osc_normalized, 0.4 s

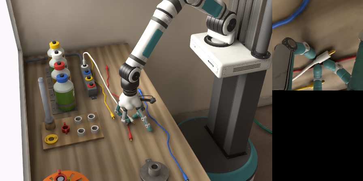R 595 229 2, 1 0 -100, 98 18 0, 23, tips 0 -20 133, 113 -36 129, 12 16 132, -11 15 131, -111 -36 131. Base. Camera 909 1335 998, -24 -77 -59, -95 30 0

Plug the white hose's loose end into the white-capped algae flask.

[-0.003, -0.011, 0.052, 0.002, 0.005, 0.098, 0.69, 0.000, 0.000, 0.000, 0.000, 0.000, 0.000, 0.000, 0.000, 0.000, 0.000, 0.000, 0.000, 0.000, 0.000, 0.000, 0.000, 0.000, 0.000]
